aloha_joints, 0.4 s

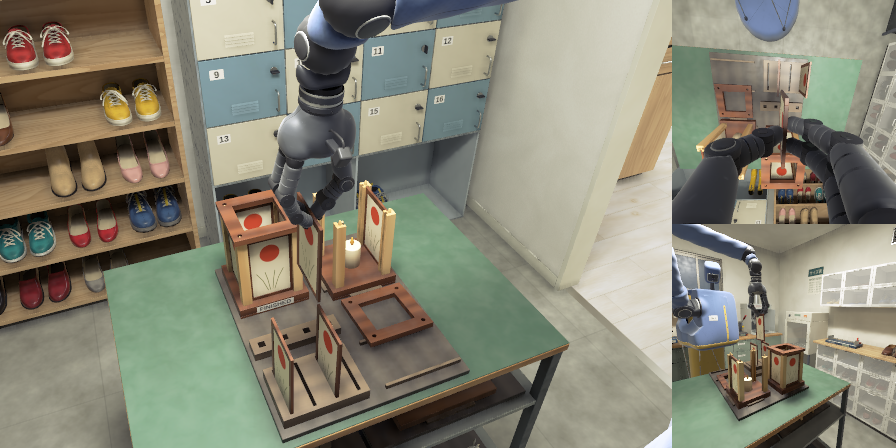R joints 139 22 -112 111 -69 36 99, 668 -5 368, 8 5 -100, 19 98 6, 0, tips 0 -11 176, 15 11 178, -15 12 177. Torso joints 643. Base. Camera 67 369 880, 65 -46 -61, -56 -83 2
[2.418, 0.387, -1.954, 1.929, -1.199, 0.626, 1.730, 0.00, 0.000, -0.011, 0.176, 0.015, 0.011, 0.178, -0.015, 0.012, 0.177, 0.643, 0.000, 0.000, 0.000]

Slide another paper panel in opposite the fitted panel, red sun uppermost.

[2.456, 0.429, -2.069, 1.818, -1.215, 0.614, 1.530, 0.00, 0.000, -0.002, 0.172, 0.015, 0.004, 0.175, -0.015, 0.006, 0.175, 0.642, 0.000, 0.000, 0.000]
